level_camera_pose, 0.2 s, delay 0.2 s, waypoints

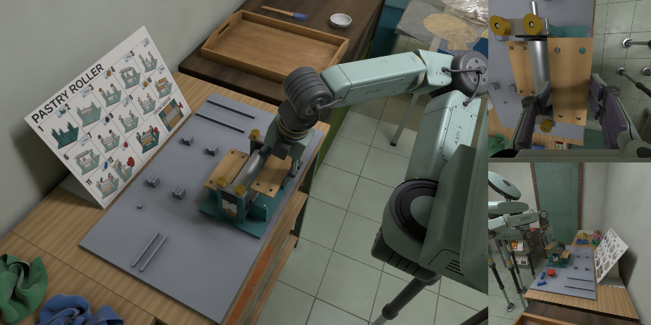R 73 675 533, -15 98 9, 87 18 -46, 57. Camera 845, 0 77 63, 100 0 0
R518669383485598509587518454057

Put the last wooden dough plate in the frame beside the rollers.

R516683384486599507587516454048
